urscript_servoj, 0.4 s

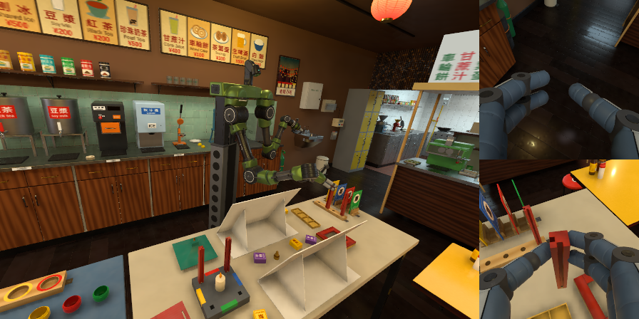R joints 9 21 95 69 -101 43, 679 -125 269, 69 53 -50, 62 -78 2, 12, tips 0 -14 145, 12 15 147, -12 15 147. L joints 72 13 142 30 -93 100, 263 684 410, 9 82 -56, 99 -10 0, 20, tips 0 19 145, 12 -18 147, -12 -18 146. Torso joints 659. Base. Camera 706 -1282 722, -45 84 -31, 87 49 7
servoj([0.1605, 0.3691, 1.6645, 1.2095, -1.7678, 0.7583]) # right
rq_move(231) # right
set_thumb([0.000, -0.014, 0.145]) # right
set_index([0.012, 0.015, 0.147]) # right
set_middle([-0.012, 0.015, 0.147]) # right
servoj([1.2635, 0.2203, 2.4778, 0.5282, -1.6317, 1.7453]) # left
rq_move(214) # left
set_thumb([0.000, 0.019, 0.145]) # left
set_index([0.012, -0.018, 0.147]) # left
set_middle([-0.012, -0.018, 0.146]) # left
set_torso([0.659])
set_base([0.000, 0.000, 0.0000])

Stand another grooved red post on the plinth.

servoj([0.3830, 0.3018, 1.7944, 1.2282, -1.8206, 0.8038]) # right
rq_move(255) # right
set_thumb([0.000, 0.002, 0.138]) # right
set_index([0.012, 0.003, 0.142]) # right
set_middle([-0.012, 0.000, 0.141]) # right
servoj([1.2628, 0.2202, 2.4778, 0.5272, -1.6315, 1.7453]) # left
set_thumb([0.000, 0.019, 0.146]) # left
set_middle([-0.012, -0.018, 0.147]) # left
set_base([0.000, 0.000, -0.0002])
